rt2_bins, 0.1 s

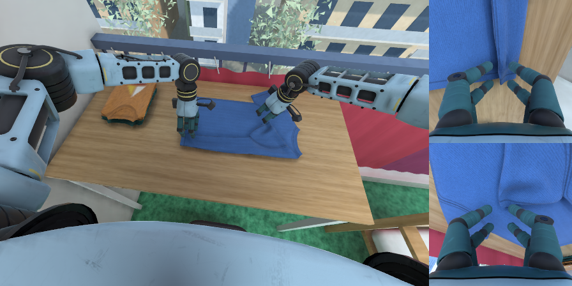R 568 -131 41, 19 17 -97, -68 73 -1, 25, tips 18 -21 131, 19 20 131, -19 20 131, -19 -20 131. L 455 150 40, -32 0 -95, -95 -1 32, 25, tips 18 20 131, 19 -20 131, -19 -20 131, -19 20 131. Base. Head 8 60. Camera 121 9 563, 49 7 -87, 14 -99 0

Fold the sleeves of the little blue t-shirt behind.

0 129 129 132 126 130 134 199 128 128 128 128 128 128 128 128 128 128 128 128 131 128 132 127 121 128 200 128 128 128 128 128 128 128 128 128 128 128 128 128 128 128 128 128
